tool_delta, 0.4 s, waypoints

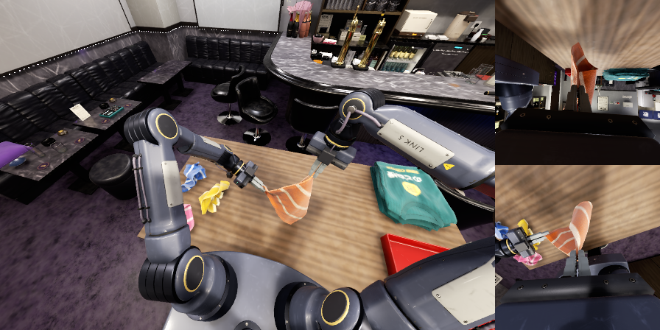R 208 411 315, -17 98 -6, 81 10 -58, 3. L 67 604 379, 77 49 -41, 49 -4 87, 3. Base. Camera 819, 0 76 65, 100 0 0

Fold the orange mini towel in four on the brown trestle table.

R496509513504499526503 L499506479504511502497 B500501500
